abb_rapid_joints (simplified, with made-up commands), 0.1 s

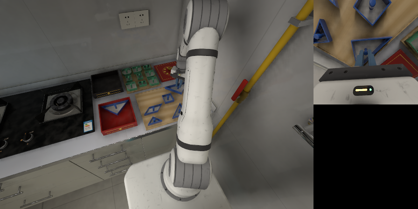R joints 23 37 104 0 39 22, 551 -213 43, 0 0 -100, 71 71 0, 12. Torso joints 485. Base. Camera -6 126 688, 57 -19 -80, -32 -95 0
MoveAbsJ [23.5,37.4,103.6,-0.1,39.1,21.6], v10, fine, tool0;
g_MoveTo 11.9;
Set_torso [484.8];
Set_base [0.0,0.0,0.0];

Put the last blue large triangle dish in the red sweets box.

MoveAbsJ [23.5,36.2,103.6,-0.1,40.2,21.6], v50, fine, tool0;
g_MoveTo 7.9;
Set_base [-0.1,0.0,0.0];
